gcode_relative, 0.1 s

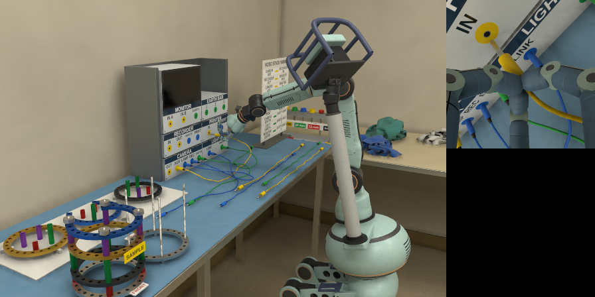R 560 35 130, 76 -12 -64, -65 -19 -74, 1, tips 0 -6 131, 9 4 133, -9 3 134. Base. Camera -363 1648 606, 47 -84 -28, -87 -49 0

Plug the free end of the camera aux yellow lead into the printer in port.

G91 G1 X0.6 Y-0.9 Z3.1 A-0.2 B-0.7 C0.0 S0.0
